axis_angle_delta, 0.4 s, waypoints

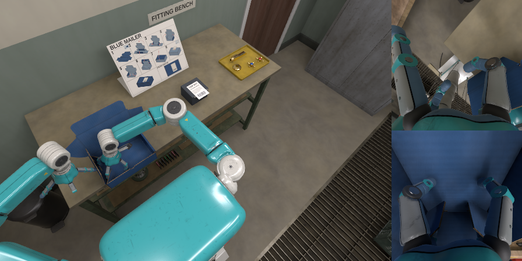R 444 65 864, 0 22 -98, -70 70 15, 99, tips 0 -56 123, 55 0 123, 0 56 123, -56 0 123. L 419 222 982, 1 21 -98, 100 1 1, 35, tips 0 24 111, 96 0 109, 0 -24 111, -96 0 109. Base. Camera -70 19 1820, 39 -35 -85, -63 -78 3

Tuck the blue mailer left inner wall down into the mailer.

right position: 0.0 0.0 -1.2; rotation: 0.95 -0.13 0.28 1.2; gripper: 10.0; thumb: 0.0 0.0 0.0; index: 1.3 0.0 -0.1; middle: 0.0 0.0 0.0; ring: 0.0 0.0 0.0
left position: -2.1 7.2 -2.7; rotation: -0.85 0.05 0.53 0.3; gripper: 3.6; thumb: 0.0 0.0 0.0; index: 0.0 0.0 0.0; middle: 0.0 -0.1 0.0; ring: -0.3 0.0 -0.3
base: 0.0 0.0 0.0
